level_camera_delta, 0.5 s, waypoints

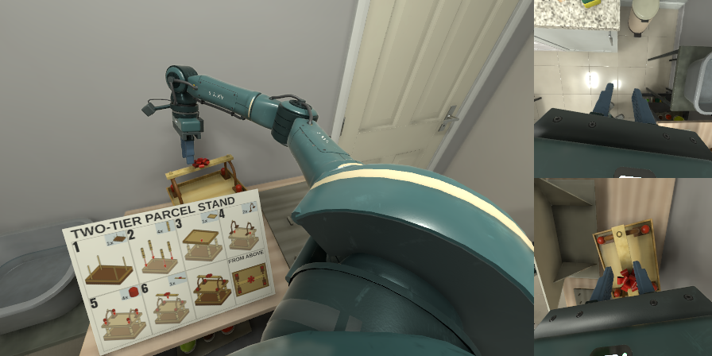R -235 304 524, -13 99 -11, -55 2 84, 35. L -608 252 -231, -27 96 -4, -12 1 99, 34. Base. Head -56 36. Camera 1417, 0 59 81, 100 0 0

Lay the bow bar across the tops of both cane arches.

R561458433 L500500500500500500500 B500500500 E501500
